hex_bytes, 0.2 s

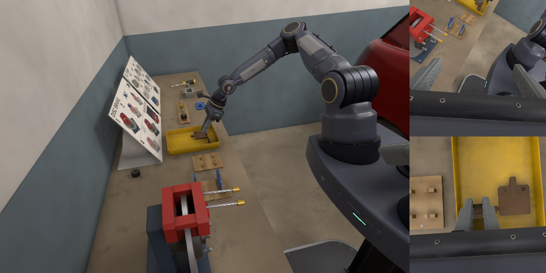R -43 552 879, -49 87 -10, -20 0 98, 13. L 229 140 207, -25 63 74, 83 -24 50, 110. Base. Camera 1400, -4 56 83, 100 7 0

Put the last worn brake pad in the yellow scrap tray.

85D8018D5800800800FFF7FC8047FB800800800000800800800
